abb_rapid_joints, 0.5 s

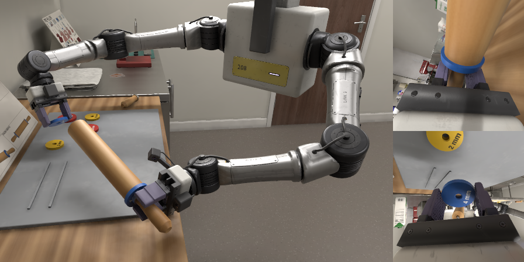R joints 78 52 -77 63 117 -78 -80, 632 -384 109, 10 59 -80, -99 10 -5, 56. L joints 65 23 -85 79 -33 -47 29, 732 71 89, 98 -19 2, -3 -24 -97, 31. Torso joints 316. Base. Camera 1079 440 517, -73 -51 -46, -59 81 3
T_ROB_R: MoveAbsJ [77.6,52.2,-77.1,62.7,117.5,-77.8,-79.7], vmax, fine, tool0;
T_ROB_R: g_MoveTo 56.4;
T_ROB_L: MoveAbsJ [64.6,23.3,-85.5,79.0,-32.8,-46.8,28.7], vmax, fine, tool0;
T_ROB_L: g_MoveTo 31.3;
Set_torso [316.0];
Set_base [0.0,0.0,0.0];

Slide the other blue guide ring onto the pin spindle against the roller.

T_ROB_R: MoveAbsJ [70.6,45.0,-62.3,56.4,139.7,-75.4,-105.4], vmax, fine, tool0;
T_ROB_R: g_MoveTo 46.5;
T_ROB_L: MoveAbsJ [64.5,23.3,-85.1,78.9,-32.8,-46.6,29.5], vmax, fine, tool0;
T_ROB_L: g_MoveTo 21.5;
Set_base [0.1,0.0,0.0];
